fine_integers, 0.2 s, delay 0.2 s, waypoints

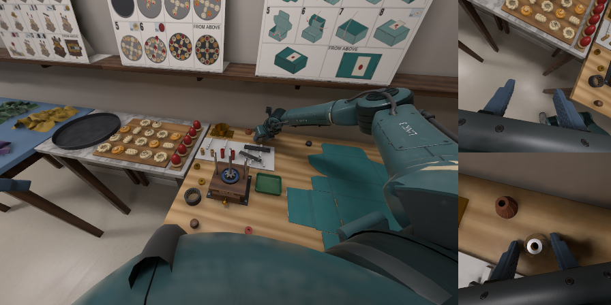R 624 -385 16, 49 -2 -87, -5 -100 0, 50. L 395 325 281, 48 -15 -86, -30 -95 0, 63. Base. Head -20 46. Camera 105 -27 530, 66 -24 -72, -34 -94 0
62373,-38479,1569,30255,-711,7974,4958,39512,32509,28070,29257,-4448,7908,6255,0,0,0,-3433,7976

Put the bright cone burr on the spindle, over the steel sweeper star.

62361,-38493,1577,30314,-722,7856,0,39539,32534,28007,29241,-4421,7939,6255,4,14,2,-3418,7977
